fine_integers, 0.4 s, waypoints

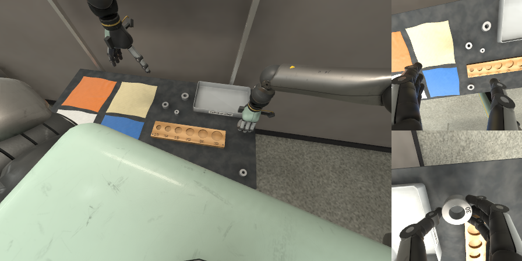R 538 -60 89, -1 0 -100, -97 -24 0, 52, tips 0 -35 145, 23 26 147, 0 35 146, -23 26 146. L 478 472 321, 0 0 -100, 0 -100 0, 126, tips 0 76 145, 23 -74 147, 0 -74 147, -23 -74 147. Base. Camera 114 26 735, 41 17 -90, 39 -92 0
53751,-5983,8937,24725,-19372,-115,5167,0,-3480,14455,2303,2590,14673,0,3457,14637,-2303,2556,14643,47849,47181,32063,31398,-2,-36,12610,0,7575,14485,2303,-7410,14652,0,-7410,14652,-2303,-7409,14652,0,0,0

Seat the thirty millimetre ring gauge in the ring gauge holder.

46036,3462,8988,24708,-19359,-116,3701,0,-873,13659,2303,1029,14248,0,1892,14318,-2303,1101,14244,47849,47231,32041,31405,2,-16,12610,0,7575,14485,2303,-7410,14652,0,-7410,14652,-2303,-7410,14652,-1,1,0
